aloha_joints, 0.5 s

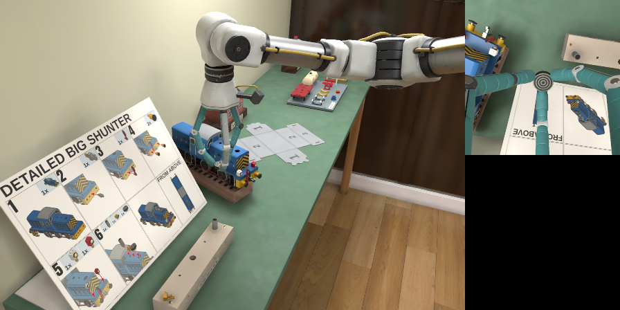R joints 61 34 -59 92 66 -103 -23, 629 -202 174, 0 0 -100, 32 95 0, 22, tips 0 -17 199, 16 9 199, -15 9 200. Torso joints 457. Base. Camera 241 507 676, 39 -77 -51, -89 -45 1
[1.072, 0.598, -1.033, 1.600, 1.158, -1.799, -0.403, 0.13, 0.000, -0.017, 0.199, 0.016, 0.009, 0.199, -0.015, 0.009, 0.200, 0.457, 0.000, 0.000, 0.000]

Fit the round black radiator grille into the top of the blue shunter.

[1.097, 0.732, -0.998, 1.488, 1.190, -1.766, -0.518, 0.04, 0.000, -0.012, 0.198, 0.010, 0.006, 0.197, -0.008, 0.005, 0.197, 0.456, 0.000, 0.000, 0.000]
